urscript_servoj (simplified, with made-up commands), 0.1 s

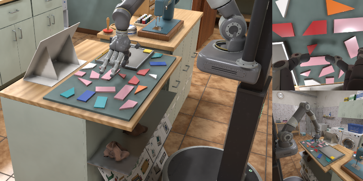R joints -18 34 5 109 -12 43 -78, 541 203 73, 0 4 -100, 0 100 4, 44, tips 0 -35 158, 30 124 157, 0 32 161, -30 125 157. Torso joints 780. Base. Camera -215 1496 756, 40 -78 -48, -88 -48 5
servoj([-0.3107, 0.5847, 0.0846, 1.9031, -0.2120, 0.7434, -1.3673])
rq_move(182)
set_thumb([0.000, -0.035, 0.158])
set_index([0.030, 0.124, 0.157])
set_middle([0.000, 0.032, 0.161])
set_ring([-0.030, 0.125, 0.157])
set_torso([0.780])
set_base([0.000, 0.000, 0.0000])

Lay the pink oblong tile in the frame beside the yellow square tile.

servoj([-0.3543, 0.6224, 0.1400, 1.8384, -0.2642, 0.7812, -1.4422])
rq_move(181)
